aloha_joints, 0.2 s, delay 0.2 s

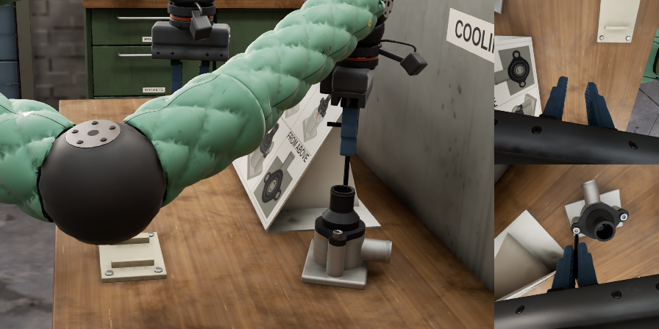R joints 85 54 -72 98 89 -104 -108, 805 -355 172, 0 0 -100, -47 -88 0, 6. L joints 102 8 -87 103 -78 92 -10, 599 -220 204, 0 0 -100, -96 26 0, 26. Torso joints 584. Base. Camera 367 -1386 543, 25 90 -34, 97 -26 4
[1.774, 0.145, -1.518, 1.804, -1.362, 1.602, -0.170, 0.23, 1.488, 0.941, -1.258, 1.716, 1.546, -1.815, -1.885, 0.05, 0.584, 0.000, 0.000, 0.000]

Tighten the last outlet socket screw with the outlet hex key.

[1.774, 0.146, -1.518, 1.806, -1.363, 1.601, -0.170, 0.23, 1.459, 0.946, -1.257, 1.726, 1.525, -1.794, -2.342, 0.00, 0.584, 0.000, 0.000, 0.000]
